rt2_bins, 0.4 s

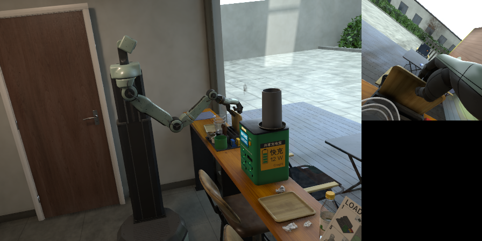R 36 768 196, -3 30 -95, 1 95 30, 19, tips 19 37 148, 30 74 150, 8 75 149, -13 50 72. Base. Camera 2092 13 881, -94 15 -31, 19 98 -11

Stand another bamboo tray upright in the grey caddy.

0 128 128 128 128 128 128 215 128 129 129 128 128 128 128 127 128 128 126 133 128 128 128
